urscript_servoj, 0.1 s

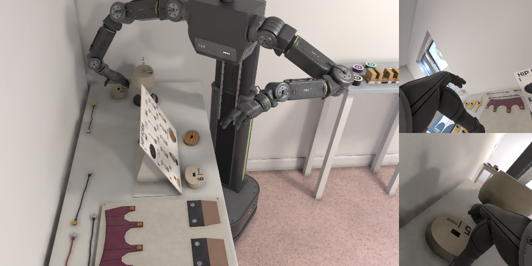R joints 14 81 -80 60 124 -69 -164, 98 -593 56, -17 -12 -98, -60 80 0, 81, tips 12 -21 98, 18 99 99, 4 99 100, -10 100 97, -23 96 79. L joints -20 66 11 133 39 -28 41, 471 259 362, 50 -35 -79, -81 14 -57, 81, tips 13 10 103, 20 -89 104, 5 -89 105, -8 -33 56, -18 -33 50. Torso joints 821. Base. Camera 1437 686 1124, -69 -39 -60, -52 86 4
servoj([0.2390, 1.4113, -1.3967, 1.0460, 2.1672, -1.2083, -2.8676]) # right
rq_move(0) # right
set_thumb([0.012, -0.021, 0.098]) # right
set_index([0.018, 0.099, 0.099]) # right
set_middle([0.004, 0.099, 0.100]) # right
set_ring([-0.010, 0.100, 0.097]) # right
set_little([-0.023, 0.096, 0.079]) # right
servoj([-0.3492, 1.1457, 0.1851, 2.3255, 0.6779, -0.4813, 0.7132]) # left
rq_move(0) # left
set_thumb([0.013, 0.010, 0.103]) # left
set_index([0.020, -0.089, 0.104]) # left
set_middle([0.005, -0.089, 0.105]) # left
set_ring([-0.008, -0.033, 0.056]) # left
set_little([-0.018, -0.033, 0.050]) # left
set_torso([0.821])
set_base([0.000, 0.000, 0.0000])

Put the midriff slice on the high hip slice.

servoj([0.2343, 1.3769, -1.3966, 1.0035, 2.1651, -1.2059, -2.8816]) # right
set_middle([0.004, 0.099, 0.099]) # right
servoj([-0.3500, 1.1448, 0.1854, 2.3255, 0.6772, -0.4810, 0.7129]) # left
set_thumb([0.013, 0.010, 0.104]) # left
set_ring([-0.009, -0.033, 0.055]) # left
set_little([-0.017, -0.033, 0.050]) # left
set_base([0.000, 0.000, 0.0002])
